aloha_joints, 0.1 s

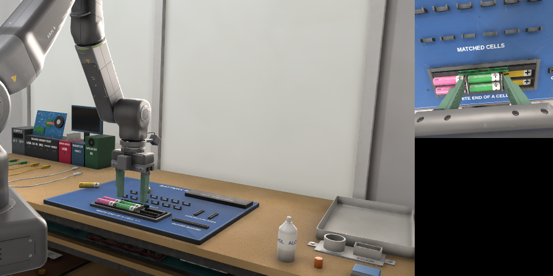R joints -30 51 99 0 29 6, 473 162 55, 0 0 -100, 39 -92 0, 70. Torso joints 529. Base. Camera -28 -804 368, 61 78 -14, 79 -61 5
[-0.520, 0.896, 1.732, 0.004, 0.512, 0.111, 0.63, 0.529, 0.000, 0.000, 0.000]

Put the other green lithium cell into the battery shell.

[-0.520, 0.896, 1.732, 0.004, 0.511, 0.111, 0.32, 0.529, 0.000, 0.000, 0.000]
